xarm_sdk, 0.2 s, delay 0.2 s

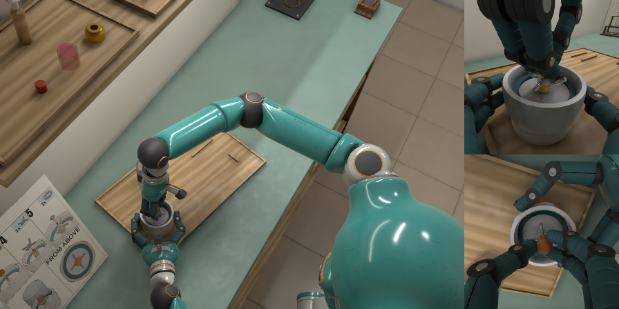R 593 -176 93, -1 3 -100, 33 94 3, 9, tips 0 -13 145, 12 13 146, -12 13 146. L 594 -164 52, 24 -96 -16, -97 -24 1, 84, tips 0 53 145, 12 -48 147, -12 -48 147. Base. Camera 460 494 1321, -3 -57 -82, -99 -7 9
right.set_servo_cartesian([592.9, -175.8, 93.0, 178.4, -1.3, 161.0])
right.set_gripper_position(58)
right.move_thumb(0.0, -12.6, 144.6)
right.move_index(11.5, 13.1, 146.0)
right.move_middle(-11.5, 13.1, 146.2)
left.set_servo_cartesian([594.3, -164.0, 52.3, 177.7, -80.6, -73.6])
left.set_gripper_position(568)
left.move_thumb(0.0, 53.5, 145.4)
left.move_index(11.5, -47.7, 146.7)
left.move_middle(-11.5, -48.1, 146.5)
base.move(0.0, 0.0, 0.0)

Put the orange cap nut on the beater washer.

right.set_servo_cartesian([591.0, -174.6, 92.1, 180.0, -1.7, 108.5])
right.set_gripper_position(0)
right.move_thumb(0.0, 3.9, 136.7)
right.move_index(11.5, -0.1, 140.7)
right.move_middle(-11.5, -0.4, 140.8)
left.set_servo_cartesian([594.3, -163.4, 52.3, 178.1, -80.6, -73.9])
left.set_gripper_position(470)
left.move_thumb(0.0, 24.6, 142.9)
left.move_index(11.5, -26.6, 144.6)
left.move_middle(-11.5, -24.6, 144.5)
base.move(0.0, 0.1, 0.0)
